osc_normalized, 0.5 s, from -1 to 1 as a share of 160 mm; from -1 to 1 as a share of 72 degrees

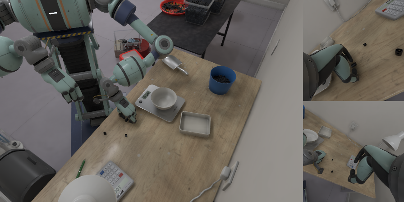R 518 54 284, 0 0 -100, 76 65 0, 14, tips 17 26 106, 17 68 108, 6 43 74, -10 40 66. L 471 228 -4, 0 0 -100, -72 -69 0, 14, tips 17 -26 107, 17 -67 108, 6 -43 74, -10 -40 66. Camera 1041 231 866, -60 13 -79, 22 97 -1

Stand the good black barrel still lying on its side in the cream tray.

[0.000, 0.000, 0.000, 0.000, 0.000, 0.000, 0.71, 0.000, 0.000, 0.000, 0.000, 0.000, 0.000, 0.000, 0.000, 0.000, 0.000, 0.000, 0.000, 0.006, -0.013, 0.005, 0.000, 0.000, 0.000, 0.86, 0.003, -0.035, -0.002, 0.001, 0.030, 0.000, 0.000, 0.000, 0.000, 0.000, 0.000, 0.000]
